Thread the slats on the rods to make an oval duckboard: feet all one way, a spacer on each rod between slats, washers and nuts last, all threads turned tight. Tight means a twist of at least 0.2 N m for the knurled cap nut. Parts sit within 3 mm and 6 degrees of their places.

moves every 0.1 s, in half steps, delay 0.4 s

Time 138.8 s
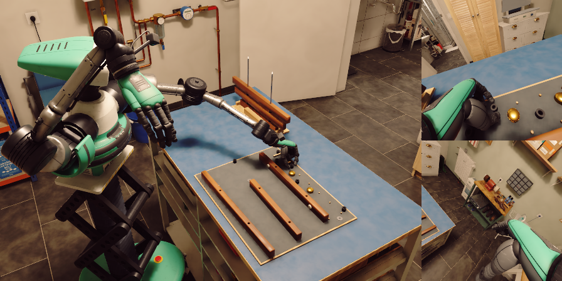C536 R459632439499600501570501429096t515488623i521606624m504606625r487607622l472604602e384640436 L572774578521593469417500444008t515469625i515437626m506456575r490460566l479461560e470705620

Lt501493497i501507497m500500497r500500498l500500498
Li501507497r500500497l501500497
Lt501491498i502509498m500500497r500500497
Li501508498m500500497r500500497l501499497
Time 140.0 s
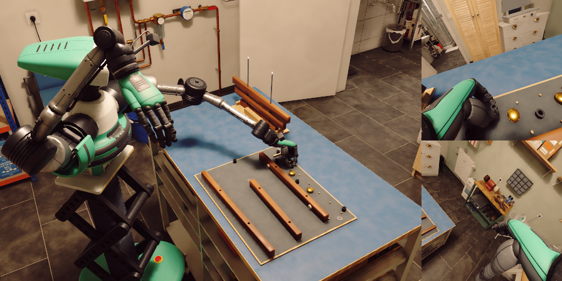C536 R460632439499600501570501429096t515488623i521606624m504606625r487607622l472604602e384640436 L572773578521593469417500444003t515467625i516441626m506456567r490459559l479460554e470705620

L479408544499492501500
L474414558500488503500i500506499
L468420570501486501500t501493498i501507498
L467422577500484500500t501492498i501508498m500500499r499499499l500500499
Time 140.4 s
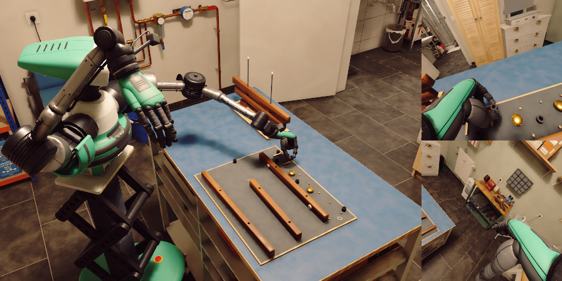C536 R460632439499600501570501429096t515488623i521606624m504606625r487607622l472604602e384640436 L570760582522593470419500442004t515467625i516441625m506456568r490459560l478459554e468699628

L464424579500484500500i501509498m500500498
L465424578499482501500r500499498l500500498
L465424578500482503500m500500498
L467424579501484501500i501508497
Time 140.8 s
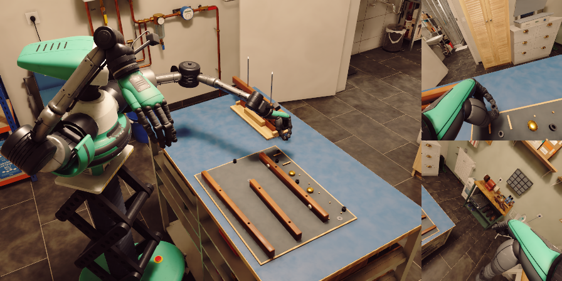C536 R460632439499600501570501429096t515488623i521606624m504606625r487607622l472604602e384640435 L564743595525593472425500434003t515466625i516441626m506456567r490459560l478459554e462692640

L464424579501484501500
L464424579500482500500
L465424578500482500500
L467424579501484501500
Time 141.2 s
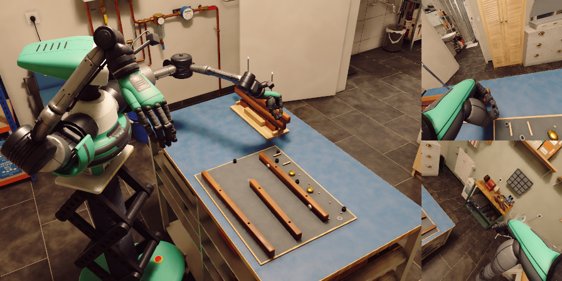C536 R459632439499600501570501429096t515488623i521606624m504606625r487607622l472604602e384640435 L557727611528593475433500425003t515467625i516441626m507456565r490458558l478459552e454688650

L467424579501484501500
L471426578500482500500
L477432575500482500500
L491442572501482501500
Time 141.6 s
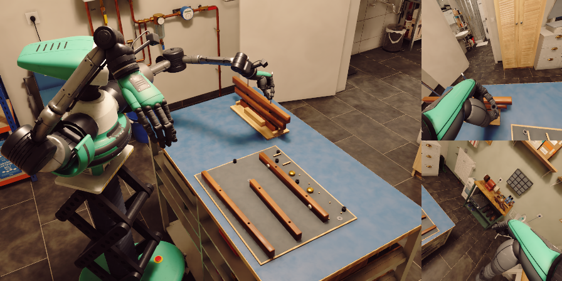C536 R459632439499600501570501429096t515488623i521606624m504606625r487607622l472604602e384640435 L549711628531593478443500418003t515467625i516441626m507456565r490458558l478459552e446684657

Re500502500 L510456569501482501500t502492498i501507498e508484494
L526474559500484500500t502493498i501506498
L533490549500486500500t502492498i501507498m500500501
L529506534500490500500t501491498i501508498
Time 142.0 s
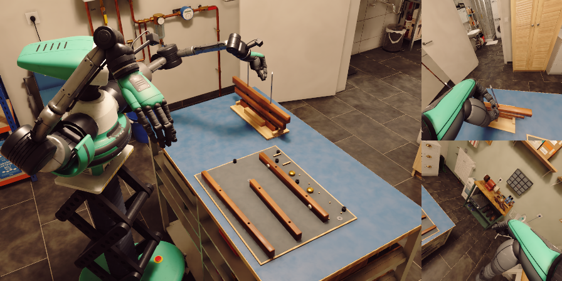C536 R459632439499600501570501429096t515488623i521606624m504606625r487607622l472604602e384640435 L544697643533593482454500411003t515467625i516441626m507456565r490458558l478459552e442682660

L517512517t501492498i501507498
L506510506t501493498
Lt501495498i501506498r500500501l501500501
L500502500m500500501r500500502
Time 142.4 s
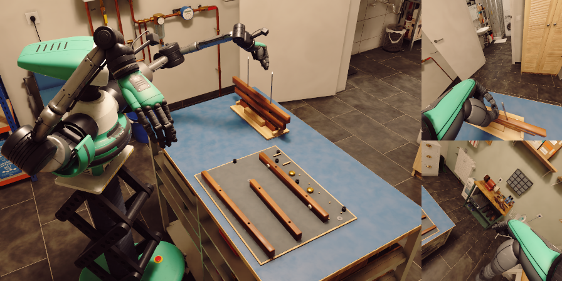C536 R460632439499600501570501429096t515488623i521606624m504606625r487607622l472604602e384640436 L550695654534593485462499407003t516466625i516440626m507456566r490458558l478459552e446680657

Lm500500502l501500502
hold
hold
L504498496
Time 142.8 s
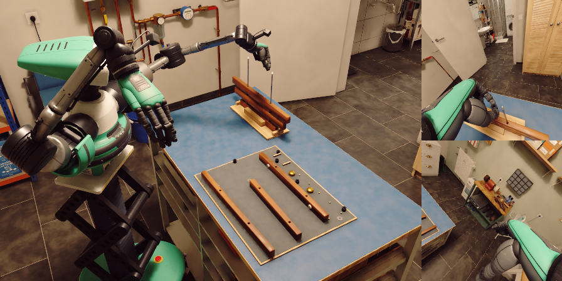C536 R459632439499600501570501429096t515488623i521606624m504606625r487607622l472604602e384640436 L551696655535593485463499407003t515467624i516441626m507456566r490458559l479459553e446680657

L508496491
L517496489
L521498487
L517502491
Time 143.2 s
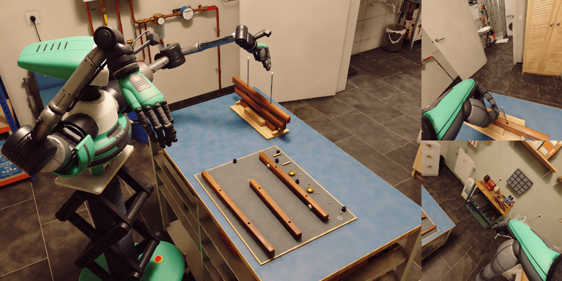C536 R459632439499600501570501429096t515488623i521606624m504606625r487607622l472604602e384640436 L551696654535593486463499407003t515467624i516441626m507456568r490458560l479459554e447680657

L510508499
L503512503
L500516503
L500532503
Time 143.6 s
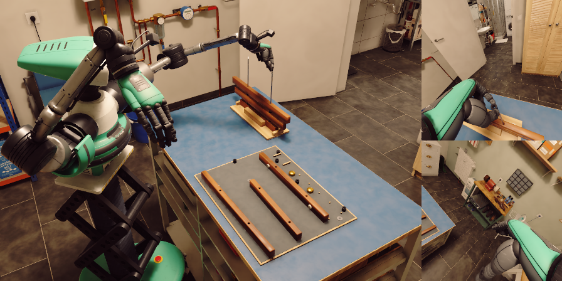C536 R460632439499600501570501429096t515488623i521606624m504606625r487607622l472604602e384640436 L555696652534593485463499407003t515467624i516441626m507456568r490458560l479459554e450680654

L500552500
L499576499
L499592501
L500602500
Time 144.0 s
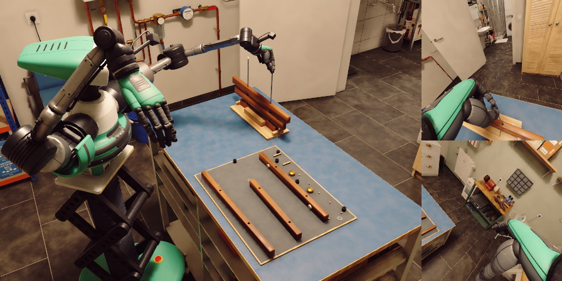C536 R459632439499600501570501429096t515488623i521606624m504606625r487607622l472604602e384640436 L555700653535593486463499407003t515467624i516441626m507456568r490458560l479459554e450681655

L500602500
L500596500
L500584500499500501500
L499560501
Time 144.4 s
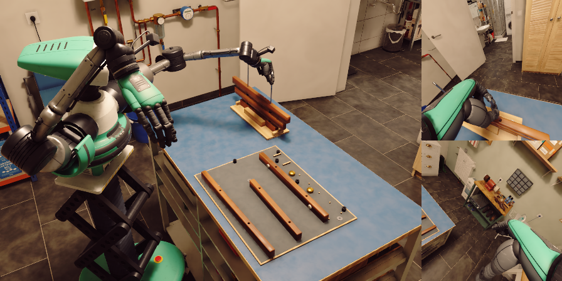C536 R459632439499600501570501429096t515488623i521606624m504606625r487607622l472604602e384640436 L555718653535593486463500407003t515467624i516441626m507456568r490458560l479459554e447685657

L499536499e500498500
L499514499
hold
hold
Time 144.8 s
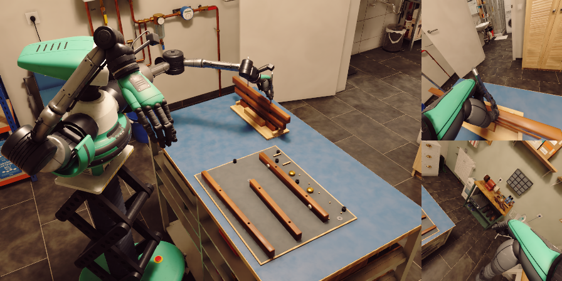C536 R460632439499600501570501429096t515488623i521606624m504606625r487607622l472604602e384640436 L555735653534593486463500407003t515467624i516441626m507456568r490458560l479459554e447689657

hold
L500500500t501496499i501504499
Lt500499500i500501500
Lt500501500i500499500
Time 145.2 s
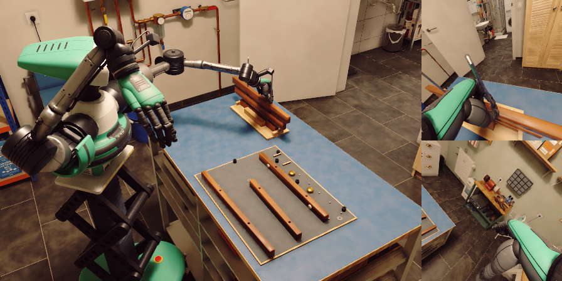C536 R459632439499600501570501429096t515488623i521606624m504606625r487607622l472604602e384640436 L555737653534593486463500407003t515467624i516441626m507456568r490458560l479459554e447688657

Lt500501500i500499500
Lt500502500i500498500
Lt500502500i499498500
Lt500506500i499494500m500500501r500500501l500500501
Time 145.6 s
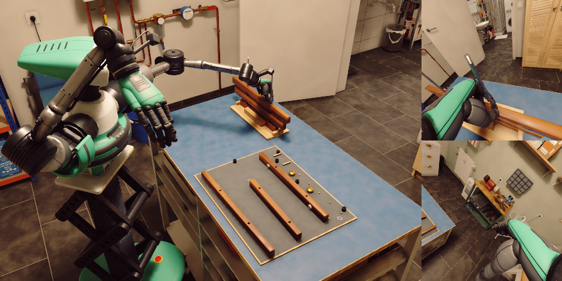C536 R459632439499600501570501429096t515488623i521606624m504606625r487607622l472604602e384640436 L555737653534593486463500407005t515467624i516439626m507456568r490458560l479459554e447688657

Lt500505500m500500502r500501503l500500502
Lt500503500r500502503l500500502
Lm500500502r500502503
Li500499499m500500502r500501503l500500502
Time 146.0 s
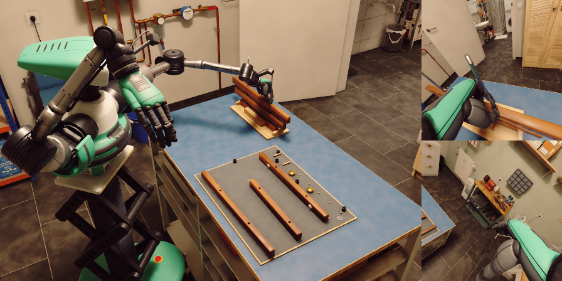C536 R459632439499600501570501429096t515488623i521606624m504606625r487607622l472604602e384640436 L555737653534593486463500407009t515470624i515437626m507456568r490458560l479459555e447688657

hold
L499498501m499500502
L490496504m499500502r500500501l500501501
L476496504500502500500t500499500i500499500m500501503l500501502
L459498493i500501500m500500502l500501501
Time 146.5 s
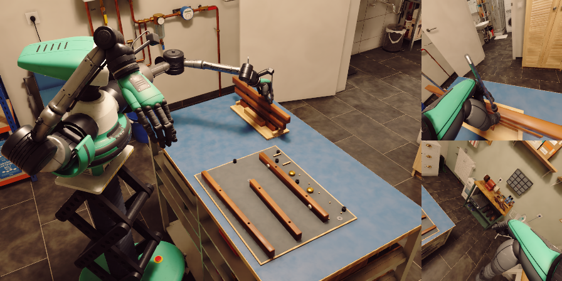C536 R459632439499600501570501429096t515488623i521606624m504606625r487607622l472604602e384640436 L555737653534593486463500407014t515474624i515433625m507456571r490460565l478460558e447688657

L445504476500504500500m500500501
L440512450500506500500
L437522427500506500500
L439528411499508501500t500501500
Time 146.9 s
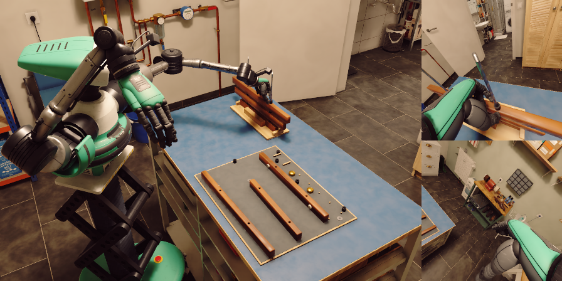C536 R460632439499600501570501429096t515488623i521606624m504606625r487607622l472604602e384640436 L551737653534593486462500407014t515473624i515432625m506456574r490460566l478461559e443687660

L438530409499508501500
L440530407499508501500
L440530407499508501500
L440530407499508501500
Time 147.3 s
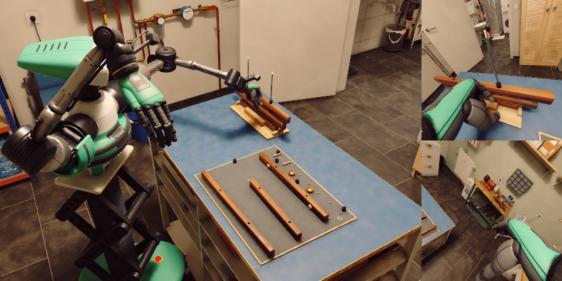C536 R459632439499600501570501429096t515488623i521606624m504606625r487607622l472604602e384640436 L539740639534593485458500409013t515473624i515433625m506456574r490460566l478461559e437687663

L438530409499508501500
L440530410500508500500
L441530411500508500500
L446536416499508501500e535514476
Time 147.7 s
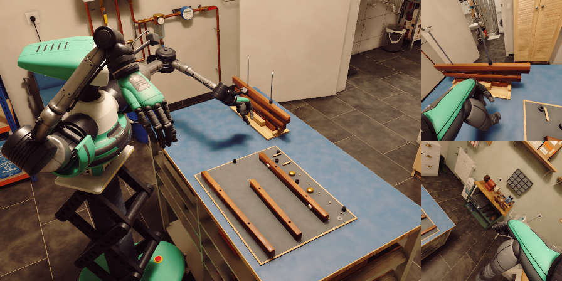C536 R459632439499600501570501429096t515488623i521606624m504606625r487607622l472604602e384640436 L526747620533593483454500411014t515474624i515433625m506456574r490460566l478461559e437688663

L451542424499508501500
L460546438499506501500
L467552454499506501500
L479538468
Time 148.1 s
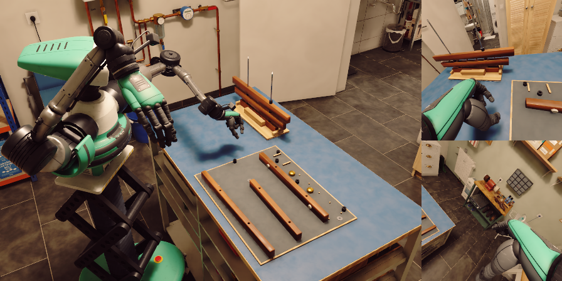C536 R459632439499600501570501429096t515488623i521606624m504606625r487607622l472604602e384640436 L515754602532593481449500414014t515474624i515433625m506456574r490460566l478461559e443691660

L487520479
L493508490500502500500
hold
hold
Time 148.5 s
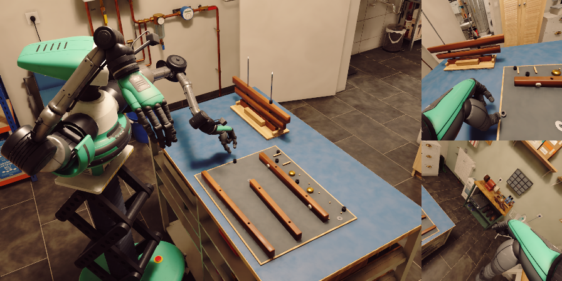C536 R460632439499600501570501429096t515488623i521606624m504606625r487607622l472604602e384640436 L508763591531593479445500416014t515474624i515433625m506456574r490460566l478461559e448696655

hold
L507510499
L514522497
L518538496
L517546494
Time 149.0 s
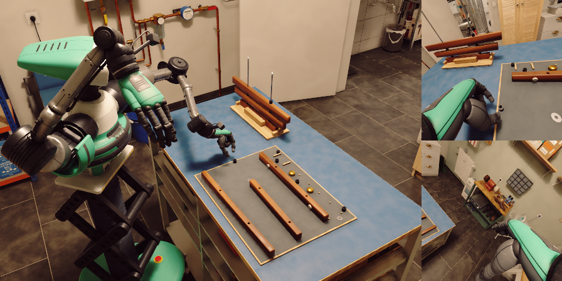C536 R459632439499600501570501429096t515488623i521606624m504606625r487607622l472604602e384640436 L507764590531593479445500417014t515474624i515433625m506456574r490460566l478461559e449697654

L511540497500498500500
L504526499
L500512500
hold
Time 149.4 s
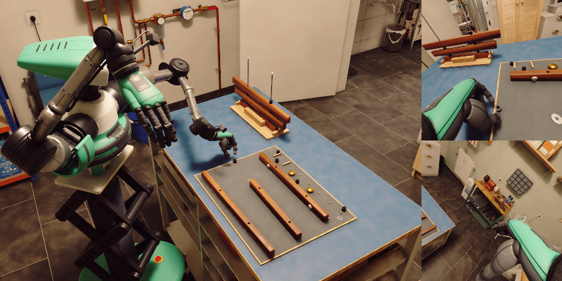C536 R459632439499600501570501429096t515488623i521606624m504606625r487607622l472604602e384640436 L510770589531593479445500417014t515474624i515433625m506456574r490460566l478461559e451699652

hold
Lt499500500
hold
L501502501
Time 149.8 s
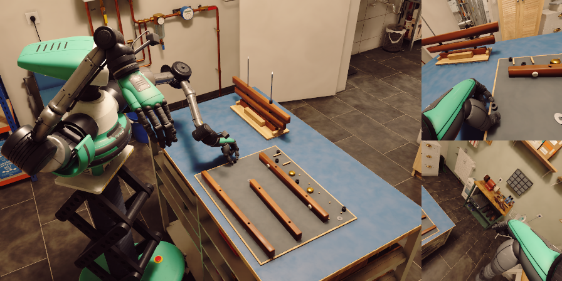C536 R459632439499600501570501429096t515488623i521606624m504606625r487607622l472604602e384640436 L511774589531593480445500416014t516473624i515433625m506456574r490460566l478461559e452701650

L503500503
L503498503501500501500
L504496504t499500500
Lt499500500
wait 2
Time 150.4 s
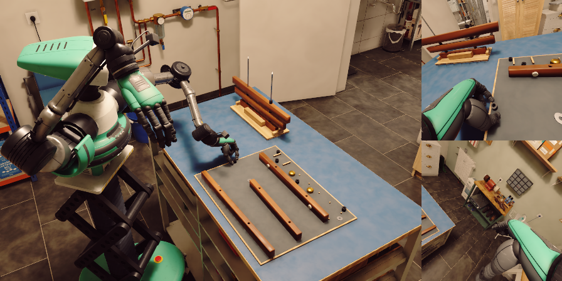C536 R459632439499600501570501429096t515488623i521606624m504606625r487607622l472604602e384640435 L511774589531593479445500416014t515474624i515433625m506456574r490460566l478461559e452701651

Lt501495500i500504500
hold
L499498501t500495500i500504500
Lt500496500i500504500
Lt500496500i500504500
